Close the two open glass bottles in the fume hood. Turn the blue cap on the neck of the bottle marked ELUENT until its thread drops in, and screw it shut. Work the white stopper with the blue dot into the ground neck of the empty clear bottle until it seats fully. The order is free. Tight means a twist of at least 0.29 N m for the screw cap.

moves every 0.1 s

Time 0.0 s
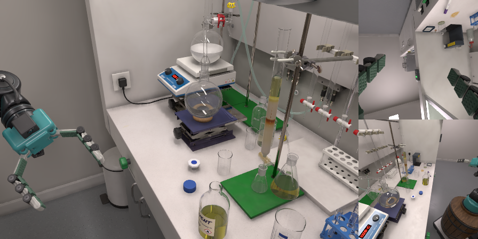C532 R450596348568542440573470562116

R500499501
R504502506500498502500
R511507515500495505496
R518512525500491509500
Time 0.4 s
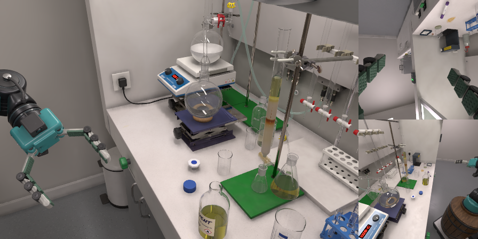C532 R454598353569546444571474565116

R524516533501486514484
R527519537502483518500
R528519538502481519472
R528519538502480520500
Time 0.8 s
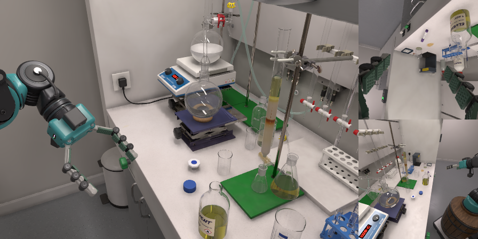C532 R466607368565565461557491582097

R527519538502479521473
R526517537502479521500
R525517536503479521488
R525518536503479521500
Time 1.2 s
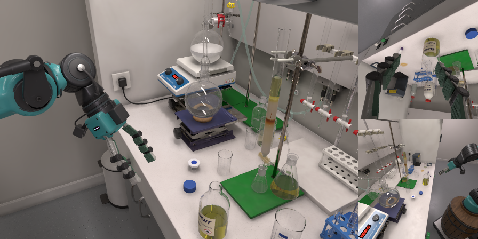C532 R478615384549585481531503595066

R525518536502479521500
R526517536502479521500
R527518536502480520500
R526519536502481519500
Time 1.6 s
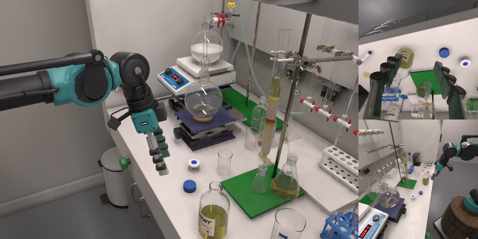C532 R490624400524597495498506600065

R526519536502482519500
R525522534502485517500
R523528531501488513500
R519534525501492508500
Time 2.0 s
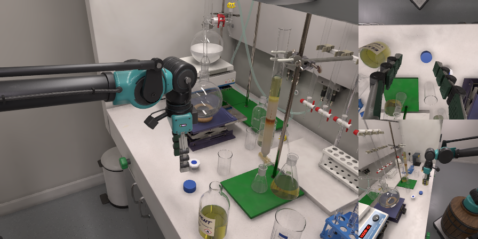C532 R501636415501600499476501597065

R514540518
R508538510
R503531504
R500519501
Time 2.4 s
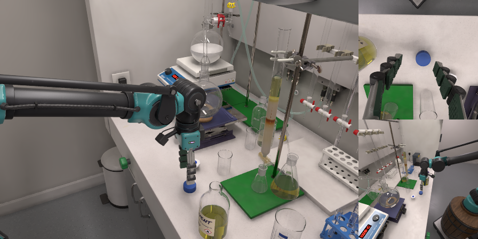C532 R504652419500600500475500597065

R499506500
hold
hold
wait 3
R498498499
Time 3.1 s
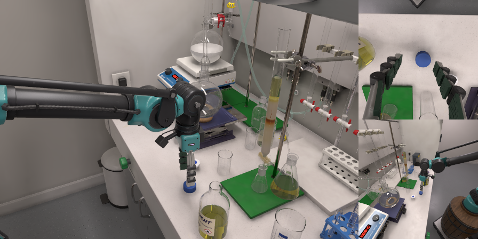C532 R504653419500600500475500597065

hold
R499498499
hold
hold
R502505506500499500500
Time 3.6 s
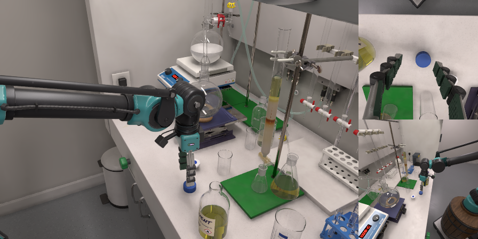C532 R504653419500600500475500597065

R505512512
R505520512500498500500
R504526509
R502524504
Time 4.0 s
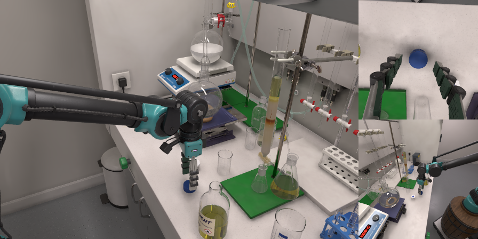C532 R507663424500600500473500596065

R500519501
R499513499
R499509499
R499504499
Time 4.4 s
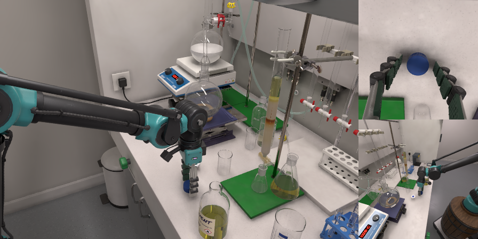C532 R507669424500600500473500596065

hold
R499498500500500500460
R499498500500500500460
R499499499500500500460
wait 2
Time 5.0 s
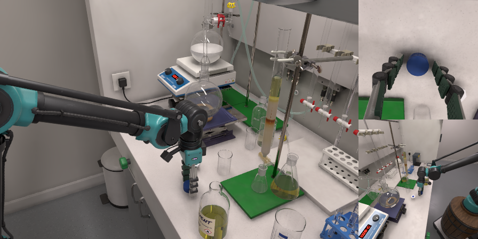C532 R507669424500600500473500596055

R500498500500500500460
R500498500500500500460
R499499499500500500490
R499499499500500500490
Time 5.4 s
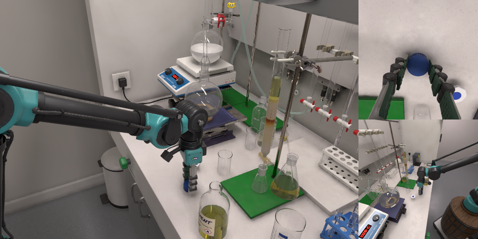C532 R507669424500600500473500596040

R499498499500500500490
hold
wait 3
R499484498
R500467496
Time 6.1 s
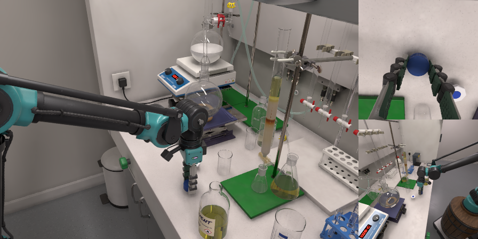C532 R507667424500600500473500596039

R501457490500501500500
R502452485500503500500
R502450481500506499500
R502451479500508499500
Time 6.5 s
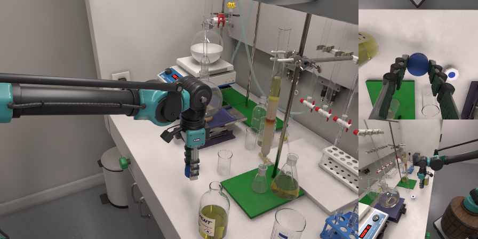C532 R508647418500600500477500597039

R504454474500510500500
R505457469500511500500
R507462463500511500500
R508468460499510500500
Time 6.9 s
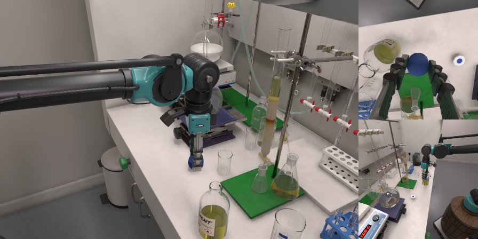C532 R510628405500600501493499600039

R507477464499508500500
R505485472499505499500
R503492484
hold
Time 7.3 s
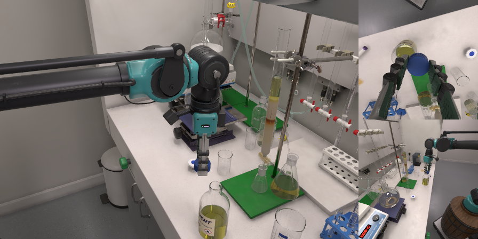C532 R513621393500600500501500600039

hold
hold
R503499495500501500500
R508499490
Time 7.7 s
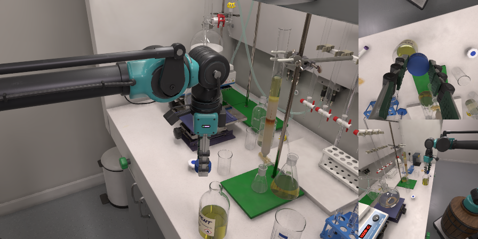C532 R514621392500600499502501600039

R512500486
R514501484500501500500
R513506484
R510510488
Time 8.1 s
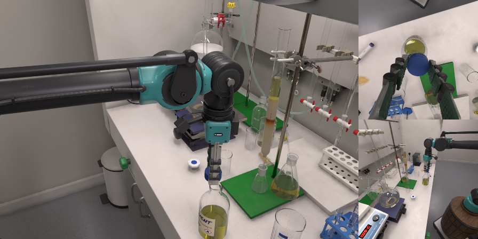C532 R520623386500600500503500600039

R505510493
R501507498
R499506500
R499506500
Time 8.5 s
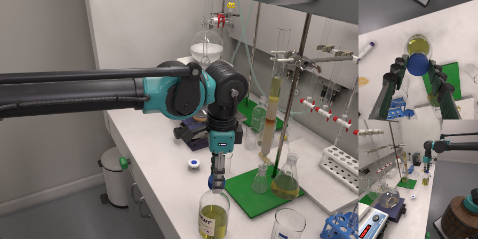C532 R521627384500600500503500600039

R499503500
hold
hold
hold
R499501500
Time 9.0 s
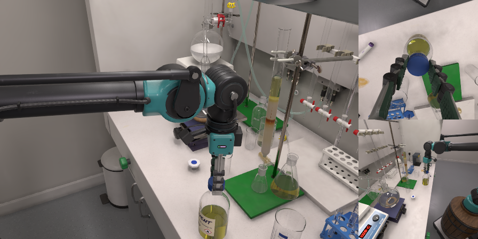C532 R521628384500600500503500600039

R499504500
R500505500
R500504500501502500500
R499502499501512500500
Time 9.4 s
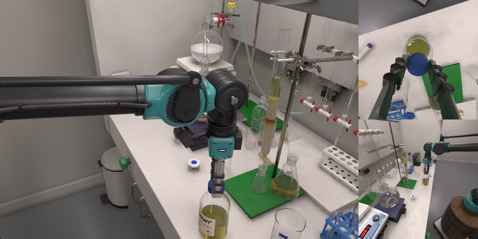C532 R521630384500600500506500600039

R499502499500524500500
R500502500499537500500
R500503499500547500500
R499503499500551500500
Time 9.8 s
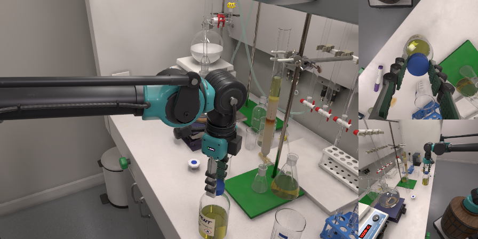C532 R521631384500600501562499579040

R500503499499552500500
R499504499499552500500
R499504498500552500500
R499504498500552500500
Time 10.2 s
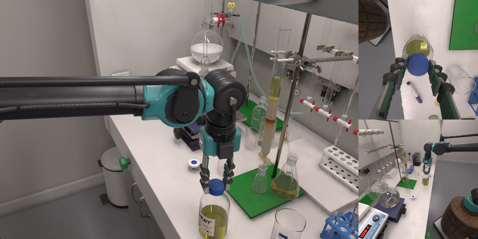C532 R521631384501600501599499511040

R499504499500552501500
R499505499500552501500
R498505499500552501500
R498505498500553501500
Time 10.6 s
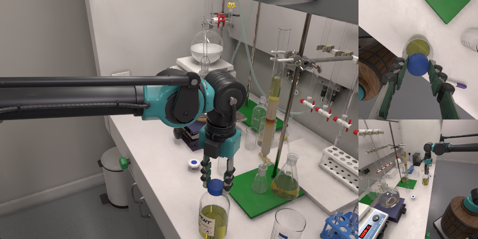C532 R521631384501600500578500437040

R498505499500553501500
R498506499500552501500
R498506499500552501500
R498506499500552501500
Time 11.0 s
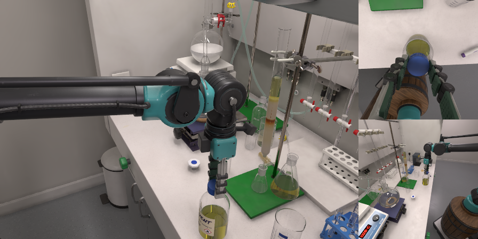C532 R522631384501600500509500400040

R498507499500552501500
R497507500500552500500
R497507500500552500500
R498507500501552500500
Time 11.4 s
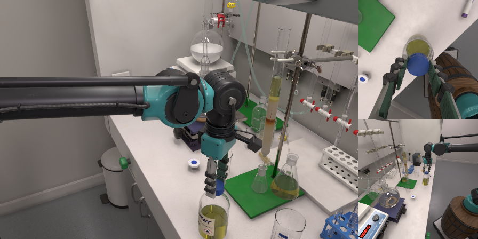C532 R521631384501600499435500424040

R498507500501551501500
R498507500501545500500
R498507501500537500500
R498507501500531500500
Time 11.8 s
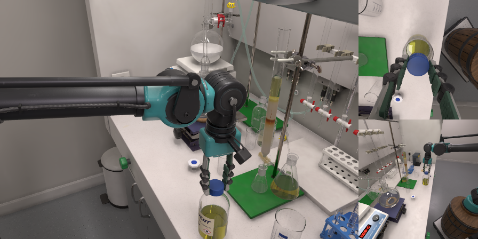C532 R521631384499600499403499477040

R499507501501527500500
R500507500500523499500
R500506500500521499500
R500506500501518500500
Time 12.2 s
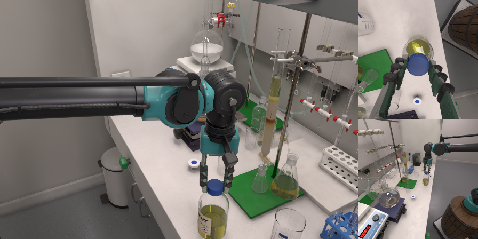C532 R521631384500600500400500509040

R500506500500515500500
R500506500500510499500
hold
hold
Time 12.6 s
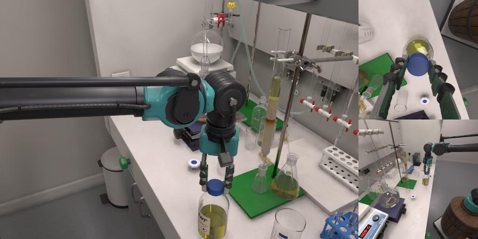C532 R521631384500600500402500519039

R500503500
R500500500500501500525
R500499500
hold
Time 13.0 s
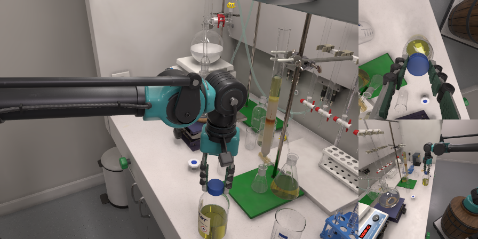C532 R521631384499600500402499520039

hold
hold
hold
hold
